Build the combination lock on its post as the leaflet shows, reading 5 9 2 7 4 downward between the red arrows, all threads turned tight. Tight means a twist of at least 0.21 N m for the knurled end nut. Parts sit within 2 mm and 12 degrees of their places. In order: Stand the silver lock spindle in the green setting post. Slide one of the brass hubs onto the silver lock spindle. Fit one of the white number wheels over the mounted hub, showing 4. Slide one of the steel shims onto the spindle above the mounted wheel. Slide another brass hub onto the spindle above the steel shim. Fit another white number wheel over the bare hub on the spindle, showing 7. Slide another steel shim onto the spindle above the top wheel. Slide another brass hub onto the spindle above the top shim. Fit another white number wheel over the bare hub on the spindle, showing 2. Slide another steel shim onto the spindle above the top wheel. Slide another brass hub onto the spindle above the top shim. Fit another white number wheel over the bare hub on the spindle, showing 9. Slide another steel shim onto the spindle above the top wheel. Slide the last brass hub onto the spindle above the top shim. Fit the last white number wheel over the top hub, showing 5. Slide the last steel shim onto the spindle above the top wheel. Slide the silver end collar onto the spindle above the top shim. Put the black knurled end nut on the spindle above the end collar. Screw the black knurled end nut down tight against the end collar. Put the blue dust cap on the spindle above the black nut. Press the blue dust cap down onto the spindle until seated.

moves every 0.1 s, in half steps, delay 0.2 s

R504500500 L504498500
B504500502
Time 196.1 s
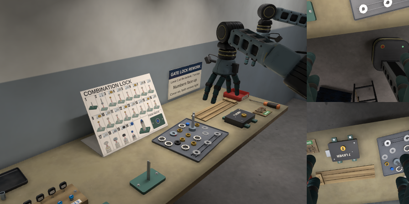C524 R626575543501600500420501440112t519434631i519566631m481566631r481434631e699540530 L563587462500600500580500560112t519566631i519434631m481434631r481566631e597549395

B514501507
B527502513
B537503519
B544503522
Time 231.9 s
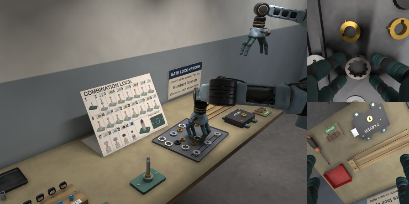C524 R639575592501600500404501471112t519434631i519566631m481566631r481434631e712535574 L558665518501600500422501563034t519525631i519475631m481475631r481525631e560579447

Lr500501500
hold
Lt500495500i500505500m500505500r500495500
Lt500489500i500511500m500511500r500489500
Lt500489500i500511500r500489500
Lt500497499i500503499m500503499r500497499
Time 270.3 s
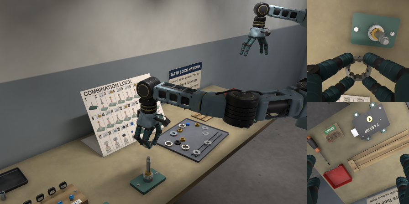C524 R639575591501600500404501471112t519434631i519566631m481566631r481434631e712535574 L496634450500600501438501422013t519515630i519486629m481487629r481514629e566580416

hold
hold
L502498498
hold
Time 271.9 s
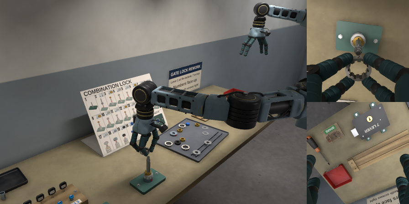C524 R639575591501600500404501471112t519434631i519566631m481566631r481434631e712535574 L495634444500600500438500422013t519515630i519486629m481488629r481513629e566581415

L521538487502508506500
L514552493507502510500
L510564495509500513500
L508564495511500513500
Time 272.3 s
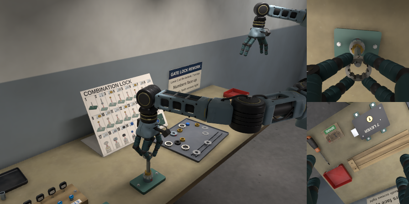C524 R639575591501600500404501471112t519434631i519566631m481566631r481434631e712535574 L498639441498600499434498425013t519515630i519486629m481488629r481513629e569582409

L508558495509500511500
L506544498509500509500
L506532498
L506522500504500504500
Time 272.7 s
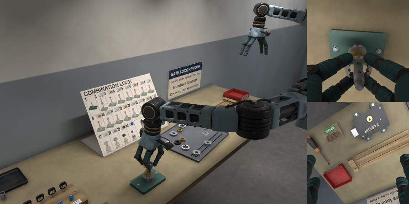C524 R639575591501600500404501471112t519434631i519566631m481566631r481434631e712535574 L498649441491600504434497425013t519515630i519486629m481488629r481513629e572584405

L504514500
L500508502i501510496m501508497r501490496
L496504504498500498500
L494504504489500489500i501511496m501508497r501490496
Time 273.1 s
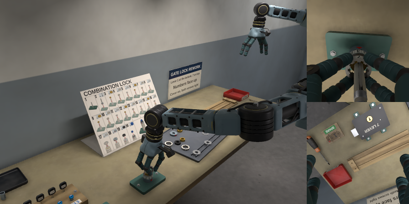C524 R639575591501600500404501471112t519434631i519566631m481566631r481434631e712535574 L499653441489599506434497425013t519515630i519486629m481488629r481513629e572584404

Re496500500 L494504504483500479500i501511496m501508497r501490496e460494565
L498504504485500481500i501511496m501508497r501490496
L502502502489500487500i501511496m501508497r501490496
Li501511496m501508497r501490496
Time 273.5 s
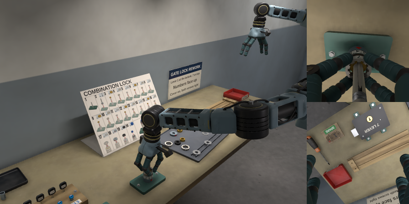C524 R639575591501600501404501471112t519434631i519566631m481566631r481434631e712535574 L498655441496600501434498425013t519515630i519486630m481488629r481513629e568584411

Li501511496m501507497r501491496
Li501511496m501507497r501491496
Li501511496m501508497r501491496
Li501511496m501508497r501491496
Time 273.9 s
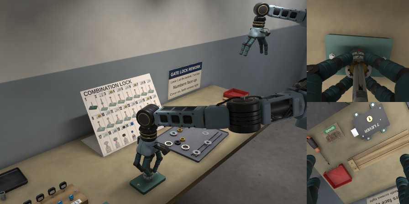C524 R639575591501600501404501471112t519434631i519566631m481566631r481434631e712535574 L498655441500600497434498425013t519515630i519486630m481488629r481513629e567584413

Li501511496m501508497r501491497
L502498500i501511496m501508497r501491497
L502502500i501511496m502508497r501491497
L502506500i502511496m502508497r502491496
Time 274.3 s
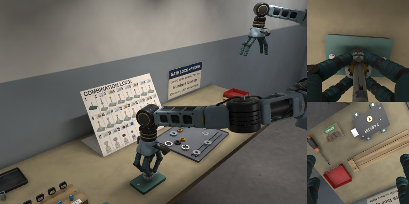C524 R639575591501600500404501471112t519434631i519566631m481566631r481434631e712535574 L498655441500600497434498425013t519515630i519486630m481488629r481513629e567584413

Li502511496m502508497r502490496
L504504500i502511496m502508497r502490496
Li502511495m502508496r502491496
Li502511495m502508496r502491496
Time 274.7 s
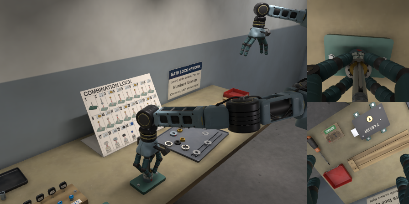C524 R639575591501600500404501471112t519434631i519566631m481566631r481434631e712535574 L498656441500600497434498425014t519515630i519485630m481488629r481513629e567584414

Li502511495m502508497r502491496
Li502511496m502507497r502490496
Lt499495498i502510496m502507497r502490496
Lt499502501i502502500m502499501r502498500
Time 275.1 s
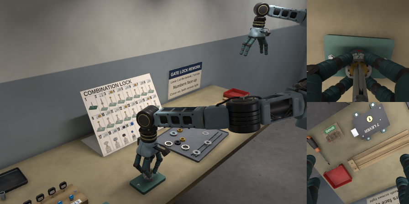C524 R639575591501600500404501471112t519434631i519566631m481566631r481434631e712535574 L498656441500600497434498425013t519515630i519486629m481488629r481514629e567584414

Lt499520505i501484505m501482505r501517505
Lt500534505i500464505m500462506r500536505
L502500500t500539501i500459502m500456502r500543503
Lt500529497i500462497m500465497r500537497
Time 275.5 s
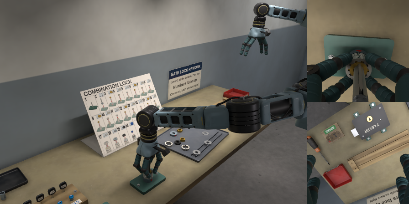C524 R639575591501600500404501471112t519434631i519566631m481566631r481434631e712535574 L498656441500600497434498425045t518534635i519472634m481472634r481528634e567584414

Lt500518496m500477495r500524495
Lt500510498i500487497
hold
L504494500t500496499i500505499m500505499r500495499
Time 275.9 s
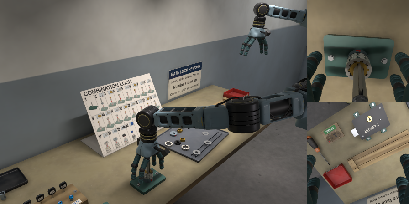C524 R639575591501600500404501471112t519434631i519566631m481566631r481434631e712535574 L498656441500600497434498425109t518563632i519437632m481438632r481563632e567584414

L502474500t500488500i500511500m500512500r500488500
L502446500t500489499i500511500m500512500r500488500
L502408500t500489500i500511500m500511500r500488500
L506378504t500489500i500510500m500511500r500488500
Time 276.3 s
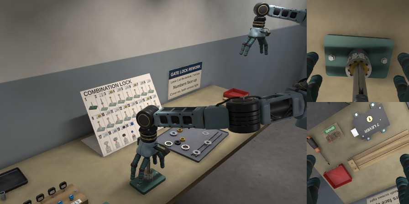C524 R639575591501600500404501471112t519434631i519566631m481566631r481434631e712535574 L498655441501600497434498425099t518557632i519442632m481443631r481558631e567583413

L522376523500504500500t500489495i500510497m500511494r500488494
L543394549500506500500t500489490i500510492m500511489r500488488
L565434582500510500500t500483482i500513486m500517482r500483482
L583470605500510500500t500486485i500516483m500514485r500486485
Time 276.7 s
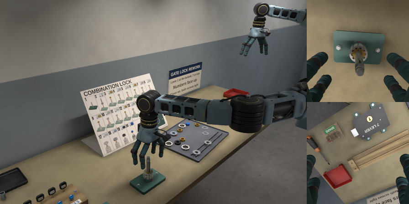C524 R639575591501600500404501471112t519434631i519566631m481566631r481434631e712535574 L500636444500600498433498426069t518542627i519456629m481458627r481541627e568581410

L594504620502510500500t500489489i500513486m500511488r500489489
L600524624502510500500t500497496i500509490m500504495r500496495
L602538626502510498500t500498497i500503496m500503497r500498497
L604544625502510498500i500502497m500502498r500499498e484496535
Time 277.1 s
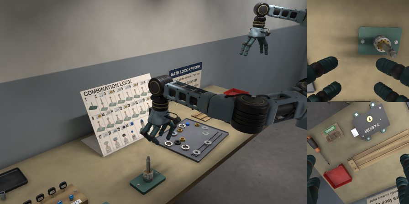C524 R639575591501600500404501471112t519434631i519566631m481566631r481434631e712535574 L513633462499600497429497430038t519526611i519472612m481473611r481527611e569581410

L604546625502508498500t500498499i500502500m500503499r500497499e479494543
L602546626504508498500t500499500i500501500m500501500r500499500e475494554
L602546626504508498500t500501500i500500499m500500499e472496568
L602546626504508498500t500501500i500500499r500501500e471498580
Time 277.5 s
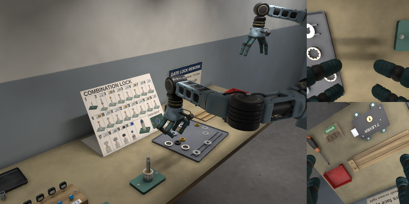C524 R639575591501600500404501471112t519434631i519566631m481566631r481434631e712535574 L527640479499600497426497433034t519525610i519475610m481475610r481525610e566580416

L602546626502508498500e472500592
L602546626502508498500e475504602
L602546626504508500500e481504605
L604546625504508500500
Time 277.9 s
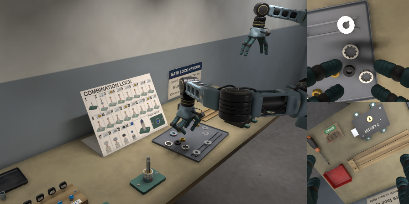C524 R639575591501600501404501471112t519434631i519566631m481566631r481434631e712535574 L542647499499600498423498436035t519525610i519475610m481475609r481525610e562580429

L602546624504508500500
L600546620502508498500
L587544607504508498500
L574540587
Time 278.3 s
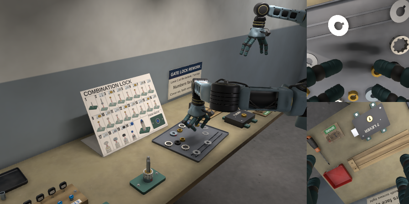C524 R639575591501600500404501471112t519434631i519566631m481566631r481434631e712536574 L557654519499600499421498439034t519525610i519475610m481475609r481526610e560581447

L556532564
L539524542502502500500
L522514523502502500500
hold
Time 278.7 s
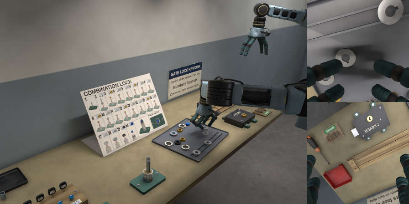C524 R639575592501600500404501471112t519434631i519566631m481566631r481434631e712536574 L568660532500600499419499441034t519525610i519475610m481475609r481526610e562584460

L504502504
hold
hold
L502500498
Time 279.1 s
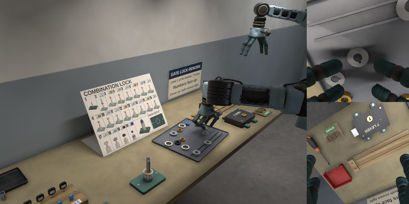C524 R639575591501600500404501471112t519434631i519566631m481566631r481434631e712536574 L570661535500600500418500442034t519525610i519475610m481475609r481526610e562585461

hold
hold
L500500496
hold
L500500496
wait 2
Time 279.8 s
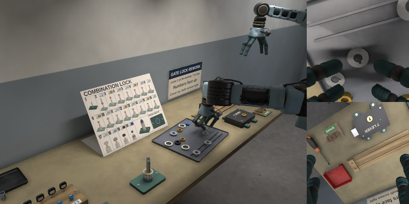C524 R639575591501600500404501471112t519434631i519566631m481566631r481434631e712536574 L569662534500600500418500442034t519525610i519475610m481475609r481526610e562585461

hold
L506520494
L509540487
L511550487
L507546491
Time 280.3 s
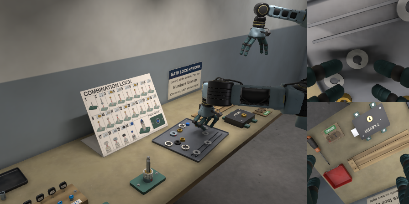C524 R639575592501600500404501471112t519434631i519566631m481566631r481434631e712536574 L570665533500600500418500442034t519525610i519475610m481475609r481526610e562586461

L506532496
hold
L502506498
hold
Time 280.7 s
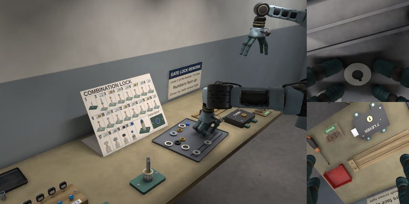C524 R639575591501600500404501471112t519434631i519566631m481566631r481434631e712536574 L571670533500600500418500442034t519525610i519475609m481475609r481525610e562588461

hold
Lt500495500i500505500m500505500r500496500
hold
Lm500505500
Lt500495500i500505500m500505500r500495500
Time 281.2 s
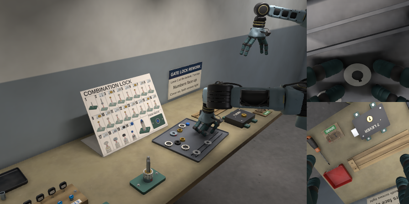C524 R639575591501600500404501471112t519434631i519566631m481566631r481434631e712536574 L571670532500600500418500442028t519522609i519477609m481478609r481524610e562589461

Lt500495500i500505500m500505500r500495500
Lt500495500i500505500m500505500r500495500
Lt500495500i500505500m500505500r500495500
Lt500495500i500505500m500505500r500495500
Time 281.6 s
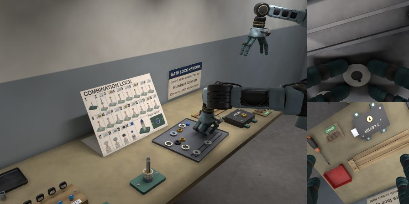C524 R639575591501600500404501471112t519434631i519566631m481566631r481434631e712536574 L571670532499600500418500442018t519517609i519483609m481484609r481520609e562589461

Lt500495500i500505500m500505500r500495500
Li500505500r500495500
Lt500500499i500499500m500500499r500495500
Lt500499499i500501499m500501499r500499500
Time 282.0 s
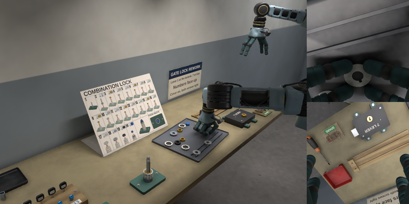C524 R639575591501600500404501471112t519434631i519566631m481566631r481434631e712536574 L571670533500600500418500442010t519513610i519487610m481487610r481514609e562589461

Lt500497499i500503498m500504498r500499499
Lt500496498i500506497m500506497r500497497
L502498498t500495497i500507496m500507496r500495496
L500476496500502500500
L493452488500508500500
